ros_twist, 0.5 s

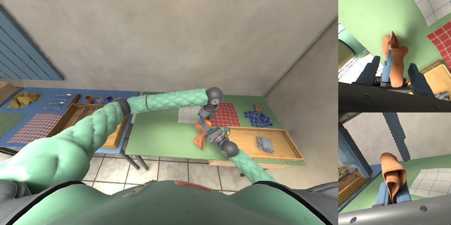R 534 -229 1029, 83 56 -4, 54 -82 -20, 8. L 533 -229 1069, -3 -2 -100, 56 -83 0, 55. Base. Head 0 52. Camera 135 -6 1668, 61 0 -79, 0 -100 0

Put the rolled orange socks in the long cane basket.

right_twist: {linear: {x: 0.000, y: 0.000, z: 0.000}, angular: {x: 0.00, y: 0.00, z: 0.00}}
right_gripper: {position: 0.007}
left_twist: {linear: {x: 0.024, y: 0.015, z: 0.138}, angular: {x: 0.00, y: 0.00, z: 0.00}}
left_gripper: {position: 0.087}
cmd_vel: {linear: {x: 0.000, y: 0.000}, angular: {z: 0.000}}
head: {pan: 0.00, tilt: 0.00}
